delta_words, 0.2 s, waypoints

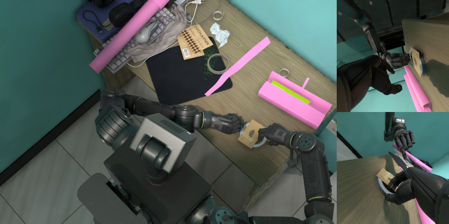R 293 1584 568, -22 96 16, -78 -27 56, 18, tips 13 23 105, 20 53 106, 6 54 106, -9 34 51, -18 34 47. L 190 1513 620, 73 41 55, -65 17 74, 20, tips 13 -16 105, 13 -62 105, 5 -36 62, -8 -34 55, -18 -33 50. Camera 2359, -3 92 40, 100 4 0

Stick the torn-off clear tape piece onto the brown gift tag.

R right 2 up 26 near 14 tipaway 0 open 2t500500500i500502500m500502500r500500502l500500500 L left 27 up 17 away 27 tipnear 1 cw 3 tipleft 3 open 1t500500500i500501500m500500499r500500499l500500500
